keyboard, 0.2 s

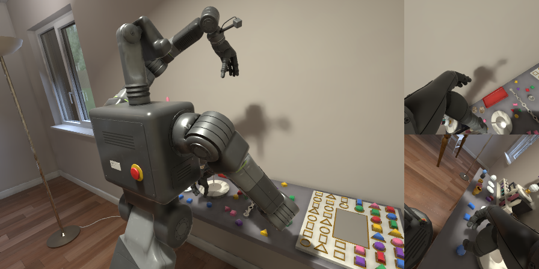R -54 537 829, 1 100 0, -79 1 61, 29, tips 15 25 124, 24 68 125, 6 70 125, -10 41 66, -21 39 59. L 116 17 900, 0 100 0, -58 0 -81, 96, tips 15 12 123, 21 -106 124, 4 -106 125, -13 -107 122, -28 -104 102. Base. Camera 608, -3 29 96, 100 9 0

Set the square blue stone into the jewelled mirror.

R> a26 f7 w18 q3 z2 L> w1
